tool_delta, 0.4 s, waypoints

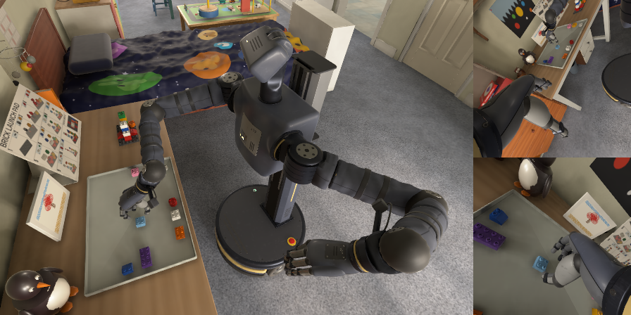R -347 835 472, 0 100 1, -95 0 -31, 31, tips 15 15 124, 15 78 125, 6 44 74, -10 40 66, -22 39 60. L 194 619 221, 0 100 0, 96 0 -27, 96, tips 15 12 123, 21 -106 124, 4 -106 125, -13 -107 122, -28 -104 102. Base. Camera 902, 1 74 67, 100 -2 0

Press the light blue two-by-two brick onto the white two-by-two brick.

R504500511500501500501t500500500i500500500m500500499r500500500l501500499 L501500500500500500500 B501500500
